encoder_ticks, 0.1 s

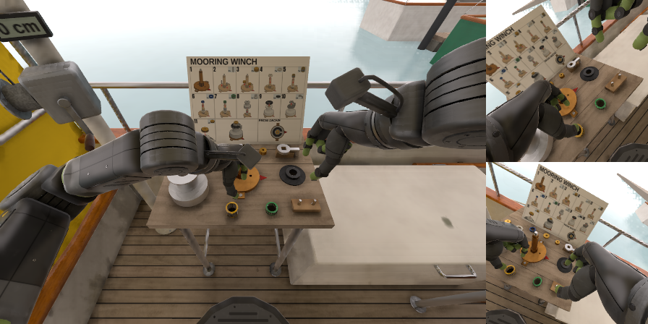R joints 124 57 -84 136 -96 81 -94, 397 -134 212, 0 24 -97, 100 0 0, 32, tips 15 13 124, 16 76 126, 6 44 74, -10 40 66, -21 39 60. L joints 80 29 -59 129 58 -94 71, 409 6 124, -8 -20 -98, -94 34 1, 29, tips 15 -12 124, 15 -69 126, 6 -44 75, -10 -40 66, -22 -39 60. Torso joints 188. Base. Head 0 38. Camera 156 -1 470, 68 0 -74, 0 -100 0
3456,2696,1095,3592,957,2968,983,32,15,13,124,16,76,126,6,44,74,-10,40,66,-21,39,60,2957,2375,1382,3518,2705,973,2855,29,15,-12,124,15,-69,126,6,-44,75,-10,-40,66,-22,-39,60,188,0,0,2048,2049,2486

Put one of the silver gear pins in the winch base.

3387,2833,1087,3612,922,2880,893,19,15,22,124,16,67,126,6,44,74,-10,40,66,-22,39,61,2943,2297,1336,3450,2665,1025,2801,18,15,-22,124,15,-64,126,6,-44,75,-10,-40,67,-21,-39,60,188,0,0,2048,2051,2486
